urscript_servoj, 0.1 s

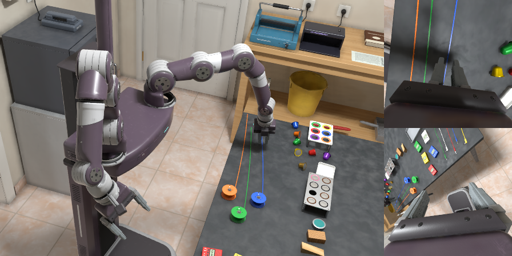R joints 64 7 17 121 44 47 101, 289 -397 1107, 43 27 -86, -24 -88 -40, 94. L joints 34 74 -10 91 -30 18 -77, 449 492 846, 4 22 -98, 94 32 11, 20. Torso joints 792. Base. Camera 722 -1111 2082, -29 74 -60, 90 42 8
servoj([1.1196, 0.1295, 0.2961, 2.1182, 0.7678, 0.8234, 1.7682]) # right
rq_move(0) # right
servoj([0.5930, 1.2975, -0.1733, 1.5851, -0.5269, 0.3125, -1.3372]) # left
rq_move(199) # left
set_torso([0.792])
set_base([0.000, 0.000, 0.0000])

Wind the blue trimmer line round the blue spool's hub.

servoj([1.1175, 0.1298, 0.2961, 2.1178, 0.7678, 0.8220, 1.7700]) # right
servoj([0.6510, 1.4157, -0.2190, 1.3954, -0.0317, 0.5358, -1.8704]) # left
set_base([0.000, 0.000, 0.0004])
